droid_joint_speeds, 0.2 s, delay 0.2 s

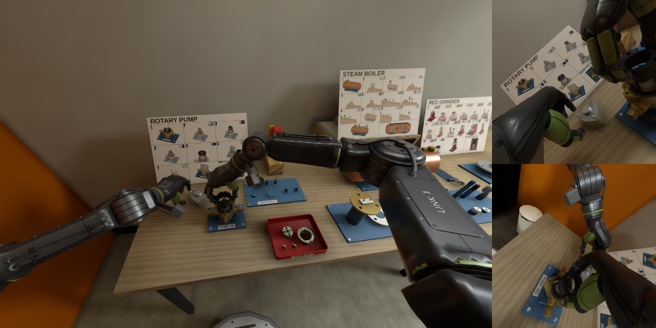R joints 89 28 -93 95 103 -52 -24, 457 16 121, 0 0 -100, 8 100 0, 45, tips 16 15 124, 23 75 125, 7 75 126, -10 42 56, -22 42 51. L joints 58 56 -73 120 25 -51 58, 515 152 88, 32 -12 -94, -88 33 -34, 23, tips 14 -20 125, 15 -74 125, 7 -44 74, -10 -40 66, -21 -39 60. Torso joints 363. Base. Head -8 40. Camera 107 -11 561, 76 -11 -65, -14 -99 0

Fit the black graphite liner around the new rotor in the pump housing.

[-0.03, -0.01, -0.01, -0.01, -0.03, 0.03, 0.00, 0.68, 0.000, 0.000, 0.000, 0.000, 0.000, 0.000, 0.000, 0.000, 0.000, 0.000, 0.000, 0.000, 0.000, 0.000, 0.000, 0.00, 0.00, 0.00, 0.00, 0.00, 0.00, 0.00, 0.76, 0.000, 0.000, 0.000, 0.000, 0.000, 0.000, 0.000, 0.000, 0.000, 0.000, 0.000, 0.000, 0.000, 0.000, 0.000, 0.000, 0.000, 0.000, 0.00, 0.00, 0.00]
